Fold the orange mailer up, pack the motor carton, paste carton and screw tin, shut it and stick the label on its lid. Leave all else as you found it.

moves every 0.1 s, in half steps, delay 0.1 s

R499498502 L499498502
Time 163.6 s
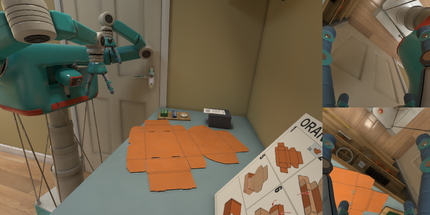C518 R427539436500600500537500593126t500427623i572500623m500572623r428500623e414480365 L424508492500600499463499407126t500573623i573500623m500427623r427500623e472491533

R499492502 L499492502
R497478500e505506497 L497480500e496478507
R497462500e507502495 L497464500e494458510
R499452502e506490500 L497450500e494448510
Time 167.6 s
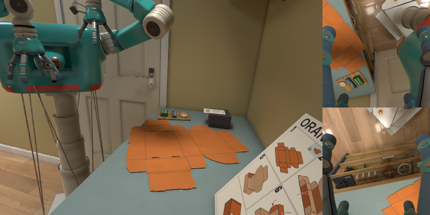C518 R388520392500600500597500524126t500427623i572500623m500572623r428500623e324473360 L432489427499600500403499476126t500573623i573500623m500427623r427500623e495470418

L497496503
B504460499
B516460499
B530460512
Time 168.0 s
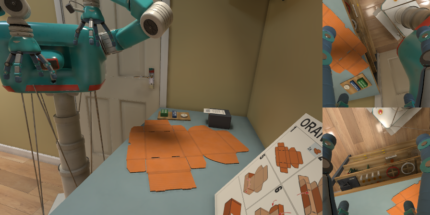C518 R385519390500600499598500519126t500427623i572500623m500572623r428500623e319473361 L430488424499600499402499481126t500573623i573500623m500427623r427500623e493469410

R505502488 B541462518
B550463520
L502498501 B555464521
B555465522
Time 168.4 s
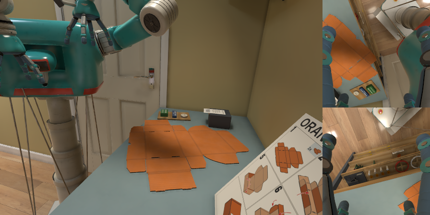C518 R388520369500600500598500518126t500427623i572500623m500572623r428500623e321473344 L434488401499600500402499482126t500573623i573500623m500427623r427500623e495469390

B552466522
B545466522
R499496507 B535467523
B521467523
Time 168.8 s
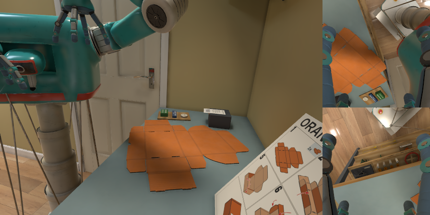C518 R392520347500600500598500517126t500427623i572500623m500572623r428500623e325473322 L438489379499600500402499483126t500573623i573500623m500427623r427500623e500469367

B508467525
B501467529
B499468524
L500498500 B499470521
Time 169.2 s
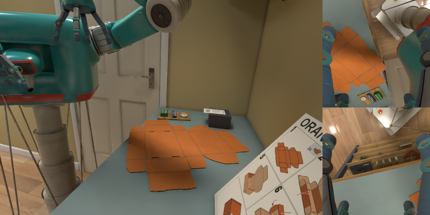C518 R395519345500600500597500522126t500427623i572500623m500572623r428500623e330473314 L440488380499600499403499478126t500573623i573500623m500427623r427500623e502469367

B499470533
B499471541
L502498507 B499473542
B500475549
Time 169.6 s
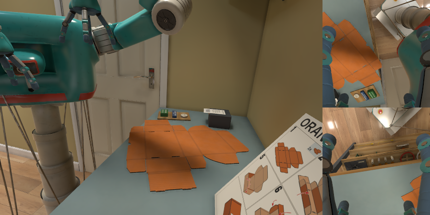C518 R401519347500600500595500532126t500427623i572500623m500572623r428500623e338473310 L442488386499600499405499468126t500573623i573500623m500427623r427500623e505469378

B500476558
R502498501 B500477568
L500498506 B501480568
B502483569
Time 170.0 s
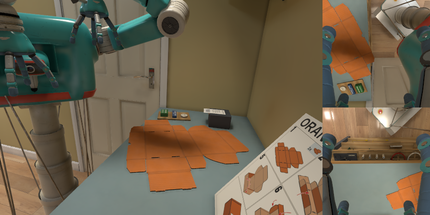C518 R411519352500600500588500548126t500427623i572500623m500572623r428500623e355473304 L444488397500600499413499452126t500573623i573500623m500427623r427500623e507470400

B502484578
R502498501 B503486583
B504489580
B504492582
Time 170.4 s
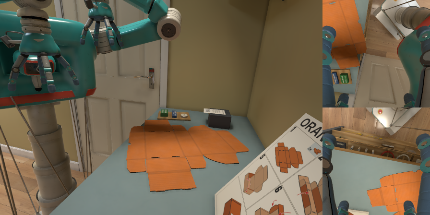C518 R422519360500600500575500566126t500427623i572500623m500572623r428500623e377473302 L444488412500600499425499434126t500573623i573500623m500427623r427500623e506470428

B504494586
L500498503 B505496584
B506500578
B507502578
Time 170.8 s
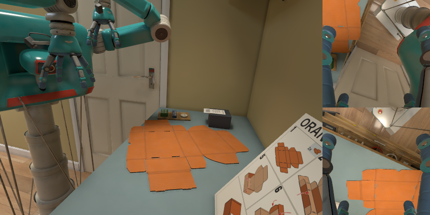C518 R432519371500600500557500582126t500427623i572500623m500572623r428500623e402473304 L441488427500600499443499418126t500573623i573500623m500427623r427500623e497470458

B506503576
B505505570
B505508563
B505510556
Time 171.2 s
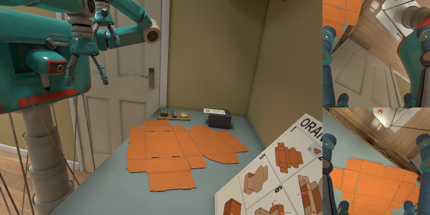C518 R440519383500600500537500593126t500427623i572500623m500572623r428500623e426473311 L436488439500600499463499407126t500573623i573500623m500427623r427500623e484470482

B504512547
R500498500 B503514538
B501515530
B500517526
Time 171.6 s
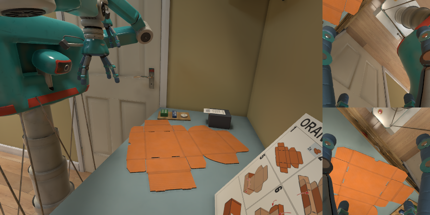C518 R444519391500600500523500597126t500427623i572500623m500572623r428500623e442473318 L433489446500600499477499403126t500573623i573500623m500427623r427500623e472470496

L497496500 B500518524
B501519516
hold
hold
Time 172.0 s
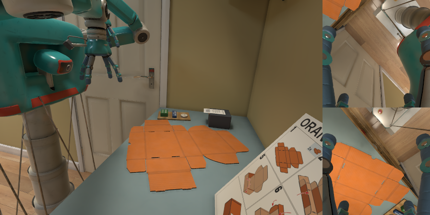C518 R445519394500600500518500598126t500427623i572500623m500572623r428500623e448473322 L431488448500600499482499402126t500573623i573500623m500427623r427500623e467470501

hold
hold
hold
B500500500
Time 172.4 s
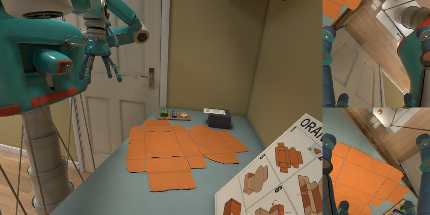C518 R445519394500600500518500598126t500427623i572500623m500572623r428500623e447473322 L431488448500600499482499402126t500573623i573500623m500427623r427500623e466470501

Lt500493503i496500502m500504502r504500502
Lt500469509i483500506m500517506r517500506
Lt500441506i464500509m500536509r536500509
Lt500422491i454500506m500546506r546500506
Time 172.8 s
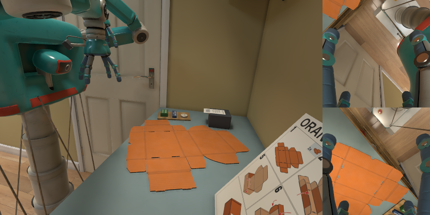C518 R445519394500600500518500598126t500427623i572500623m500572623r428500623e447473322 L430488448500600499482499402108t500556629i565500626m500435626r435500626e466470502

Lt500432480i458500502m500542502r542500502
hold
Li493500500m500507500r507500500
Lt500494495i497500499m500503499r503500499
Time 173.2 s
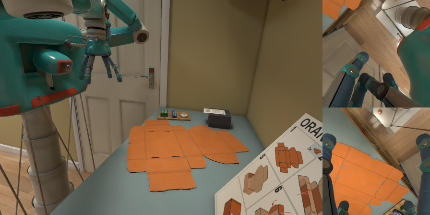C518 R445519394500600500518500598126t500427623i572500623m500572623r428500623e448473322 L431488448500600499482499402000t500482615i522500631m500477631r478500631e466470502

Lt500502501i492500493m500511492r508500493
Lt500510505i493500478m500510478r507500478
Lt500518510i497500465m500507464r503500465
Lt500517509i506500468m500501465r494500467
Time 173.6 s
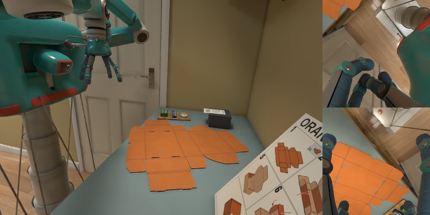C518 R445519394500600500518500598126t500427623i572500623m500572623r428500623e448473322 L431488448500600499482499402000t500483615i511500619m500478624r489500619e466470502

Lt500515507m500503475
Lm500497489
Lt500502500i503500497m500498496
hold
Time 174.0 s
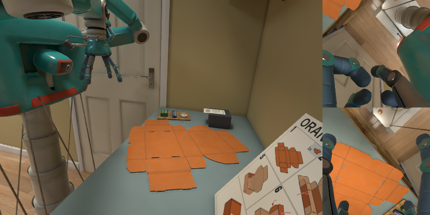C518 R445519394500600500518500598126t500427623i572500623m500572623r428500623e448473322 L431488448500600499482499402005t500500623i518500592m500481593r482500591e466470501

Rt500506503i497500502m500497502r503500502
Rt500526508i483500506m500483506r517500506
Rt500554507i464500509m500464509r536500509
Rt500574494i454500506m500454506r546500506
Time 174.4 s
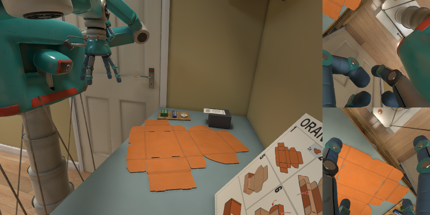C518 R445519394500600500518500598111t500441629i565500627m500565627r435500627e447473322 L431488448500600499482499402006t500500623i519500591m500481591r481500591e466470501

Rt500572480i458500502m500458502r542500502
Rt500547480
Ri493500500m500493500r507500500
Rt500508494i496500499m500499500r504500499
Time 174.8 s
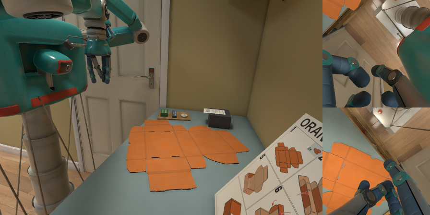C518 R445519394500600500518500598000t500517615i522500631m500523631r478500631e447473322 L431488448500600499482499402006t500500623i519500591m500481591r481500591e466470501

Rt500499500i495500493m500492493r505500493
Rt500491505i490500478m500489477r510500478
Rt500484508i498500465m500492463r502500465
Rt500484508i504500469m500499465r496500469
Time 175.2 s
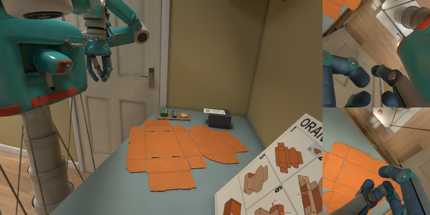C518 R445519394500600500518500598000t500517615i511500619m500522624r489500619e447473322 L431488448500600499482499402006t500500623i519500591m500481591r481500591e466470501

Rt500487506i509500479m500497475r491500479
Rt500494502i506500491m500501488r494500491
Rt500496501i504500496m500502495r496500496
Rt500497502m500501497
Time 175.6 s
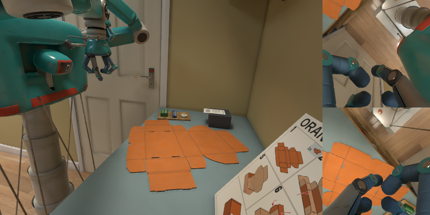C518 R445519394500600500518500598003t500503621i518500592m500519593r482500592e447473322 L431488448500600499482499402006t500500623i519500591m500481591r481500591e466470501

R521510491503502497500
R557532480506504490500
R579546473507506485500
R585548473507506485500
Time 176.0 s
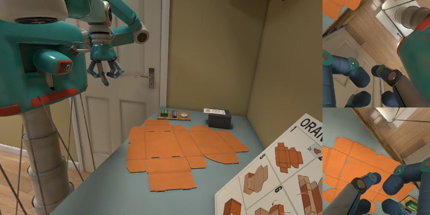C518 R453524391505600503520496598006t500500623i520500591m500519591r480500591e447476318 L431488448500600499482499402006t500500623i519500591m500481591r481500591e466470501

R585548473509506487500
R583548471507506485500
R583548471509506484500
R582548473509506484500
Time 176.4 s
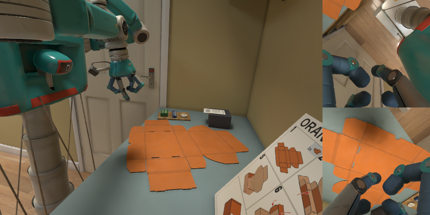C518 R473536384516598508524488596006t500500623i520500591m500519591r480500591e446483311 L431488448500600499482499402006t500500623i519500591m500481591r481500591e466470501

R583546471507506485500
R585548473507506485500
R585548473509506484500e495530493
R582546473509506484500
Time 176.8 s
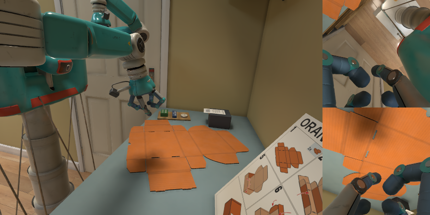C518 R492547378527595513526480594006t500500623i520500591m500520591r480500591e444491307 L431488448500600499482499402006t500500623i519500591m500481591r481500591e466470501

R583548471509506484500
R583548474510506485500
R583546474509506487500
R583546474507506485500
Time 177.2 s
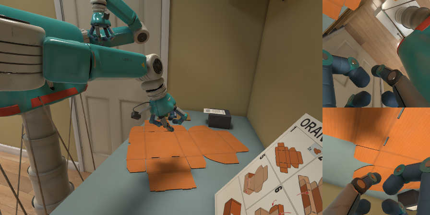C518 R511558371538591517528471591006t500500623i520500591m500520591r480500591e443499307 L431488448500600499482499402006t500500623i519500591m500481591r481500591e466470501

R561534479506504487500
R526512491
R503498500
hold
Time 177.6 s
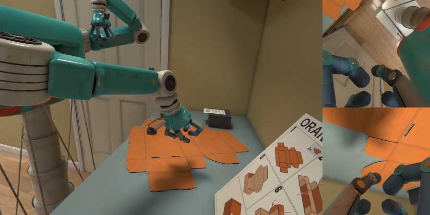C518 R522564367544588519528466590006t500500623i520500591m500520591r480500591e443505311 L431488448500600499482499402006t500500623i519500591m500481591r481500591e466470501

hold
hold
hold
R497494503
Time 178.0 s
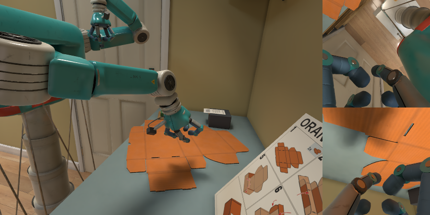C518 R521564367544587519528466590006t500500623i520500591m500520591r480500591e443505311 L431488448500600499482499402006t500500623i519500591m500481591r481500591e466470501

hold
hold
hold
hold
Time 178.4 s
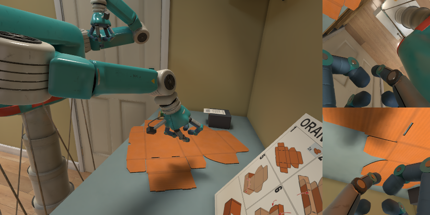C518 R521564368544587519528466590006t500500623i520500591m500520591r480500591e443505311 L431488448500600499482499402006t500500623i519500591m500481591r481500591e466470501

L495498496499500502500
L492498491495498506500
L489498485492496509500
L486500480487496512500e498508506
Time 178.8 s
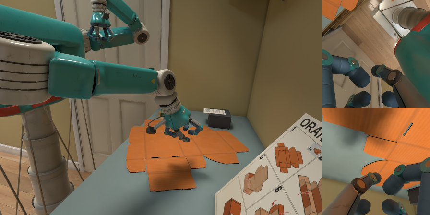C518 R521564368544587519528466590006t500500623i520500591m500520591r480500591e443504311 L430488447497600497483496402006t500500623i519500591m500481591r481500591e466470501

L483498474484494515500e498510511
L481496470481492518500e496510510
L479492463478492523500e496514510
L479488458474490527500e496520510
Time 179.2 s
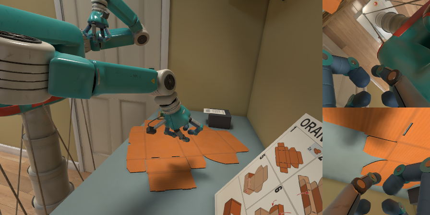C518 R521564368544587519528466590006t500500623i520500591m500520591r480500591e443504311 L426488440485598484489482402006t500500623i519500591m500481591r481500591e466472503

L477484453472488532500e497522513
L477480451471486536500e495524515
L478474452472484545500e494532516
L478470455476482556500e493540520
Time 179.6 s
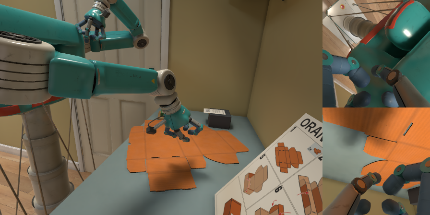C518 R521564368544587519528466590006t500500623i520500591m500520591r480500591e443504311 L421484429463585463505462408006t500500623i519500591m500481591r481500591e466476505

L480466459480478572500e488550526
L489462464487472592500e481564534
L506460468495468610500e473570537
L535460469500464619500e465574544
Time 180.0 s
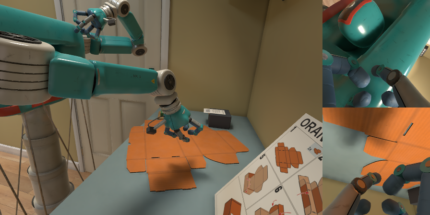C518 R521564368544587519528466590006t500500623i520500591m500520591r480500591e443505311 L418476420431546444546467417006t500500623i519500591m500481591r481500591e463487511

L570468468504460623500e459570544
L605488467511454628500e453570542
L638522472515448632500e445566542
L660568483521442632500e438560544
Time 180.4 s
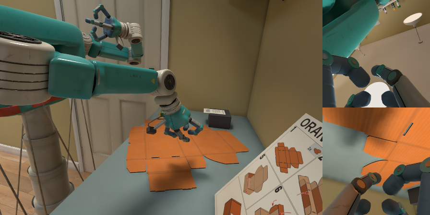C518 R521564368544587519528466590006t500500623i520500591m500520591r480500591e443505311 L437471412440483422571533439006t500500623i519500591m500481591r481500591e455502520

L671618495526438631500e436554540
L669648506528436617500e445544529
L654648515530436587500e466528515
L639628520535438557500
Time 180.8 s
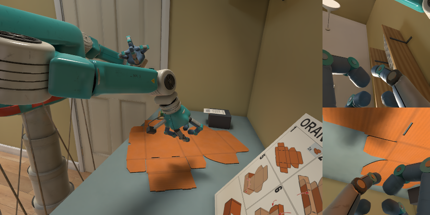C518 R521564368544587519528466590006t500500623i520500591m500520591r480500591e443504311 L476498411507475403530593478006t500500623i519500591m500481591r481500591e442513528

L625604524539444537500
L614588527543450527500e515504486
L597578531545456521500
L581578538547462522500e520502483
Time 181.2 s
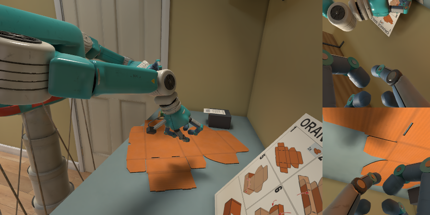C518 R521564368544587519528466590006t500500623i520500591m500520591r480500591e443504311 L504522417548511413504599514006t500500623i519500591m500481591r481500591e442516527

L566578546546466524500e519502482
L549576550544472525500e517502483
L535572551546478527500e517500483
L519566551545482528500e517498483
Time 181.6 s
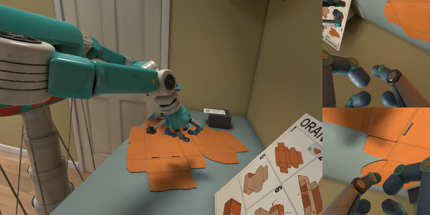C518 R521564368544587519528466590006t500500623i520500591m500520591r480500591e443504311 L518541428561547436480587545006t500500623i519500591m500481591r481500591e446516524

L508558549542486528500e517498483
L499552547539490528500e516498485
L492544546535494527500e515498486
L486536541532496528500e513498488
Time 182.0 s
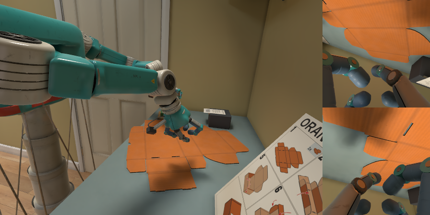C518 R521564368544587519528466590006t500500623i520500591m500520591r480500591e443504311 L520554439553575461459563565006t500500623i519500591m500481591r481500591e449515520

L481530537527498526500e512500486
L480522533524498524500e510498488
L479516530521500521500e509498489
L480512523518502519500e509498489
